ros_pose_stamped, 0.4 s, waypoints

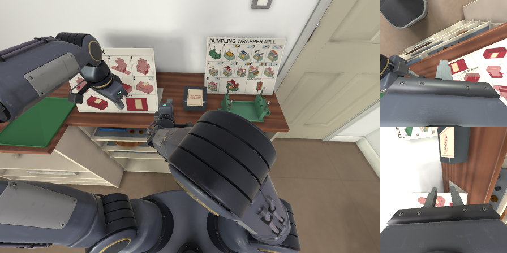R 485 86 933, 94 -1 -34, -34 0 -94, 33. L 418 255 1003, 14 0 -99, 51 86 7, 0. Base. Head 0 55. Camera 44 1 1408, 57 0 -82, 0 -100 0
right_pose: {position: {x: 0.4847, y: 0.0865, z: 0.9328}, orientation: {x: -0.578, y: 0.580, z: -0.408, w: 0.404}}
right_gripper: {position: 0.0333}
left_pose: {position: {x: 0.4184, y: 0.2548, z: 1.0029}, orientation: {x: 0.267, y: 0.961, z: 0.017, w: 0.067}}
left_gripper: {position: 0.0000}
base: {forward: 0.0000, left: 0.0000, turn_left: 0.000}
head: {pan: 0.001, tilt: 0.960}

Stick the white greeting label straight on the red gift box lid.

base: {forward: -0.0076, left: -0.0517, turn_left: -0.011}
